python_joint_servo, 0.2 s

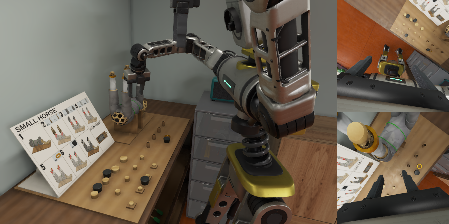R joints 120 69 -120 109 -97 88 98, 428 -391 281, 13 -25 -96, -87 -49 1, 50. L joints 154 22 -100 91 -30 104 -109, 274 56 582, 0 0 -100, 0 -100 0, 110. Torso joints 466. Base. Camera 333 674 648, -6 -92 -40, -100 5 3
right.servo_j([2.093, 1.212, -2.093, 1.906, -1.693, 1.538, 1.716])
right.gripper.move(0.050)
left.servo_j([2.694, 0.378, -1.750, 1.585, -0.522, 1.810, -1.897])
left.gripper.move(0.110)
torso.move(0.466)
base.move(0.000, 0.000, 0.000)

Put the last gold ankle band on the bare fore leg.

right.servo_j([2.052, 1.230, -2.160, 2.038, -1.772, 1.505, 1.946])
left.servo_j([2.695, 0.377, -1.750, 1.582, -0.521, 1.812, -1.898])
